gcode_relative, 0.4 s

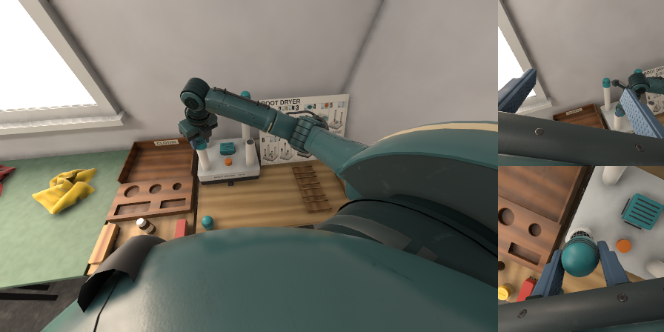R 565 -125 1011, 28 6 -96, 22 -98 0, 42. L 424 144 1418, 80 -57 -18, -59 -71 -38, 110. Base. Head -32 50. Camera 95 -40 1417, 54 -33 -77, -52 -85 0

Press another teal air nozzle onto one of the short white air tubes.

T1 G91 G1 X9.9 Y1.1 Z-1.6 A0.0 B0.0 C0.0 S33.2
